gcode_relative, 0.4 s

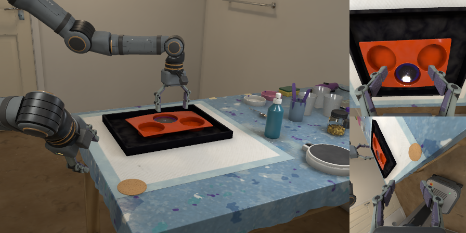R 534 -55 148, -10 72 -69, 4 -69 -73, 64. L 555 460 90, 0 0 -100, -71 -70 0, 97. Camera 955 -674 531, -30 88 -37, 94 34 5

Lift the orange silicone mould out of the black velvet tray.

T1 G91 G1 X0.0 Y-0.4 Z-6.4
T2 G91 G1 X-0.2 Y-0.3 Z-6.7
